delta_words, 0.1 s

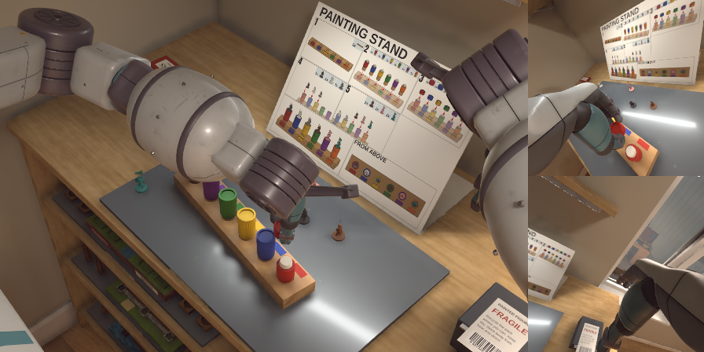R 325 596 622, 9 99 8, 82 -12 56, 119, tips 21 -14 152, 30 130 154, 6 130 155. L 36 860 769, 2 100 0, 9 0 -100, 24, tips 22 -35 153, 34 -78 154, 9 -80 155. Camera 997, 0 70 72, 100 0 0

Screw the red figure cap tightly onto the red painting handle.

R down 1t500500500i500500500m500500500 L right 3 down 7 near 24 ccw 9 tipleft 1 close 14t501484496i499507498m499508497
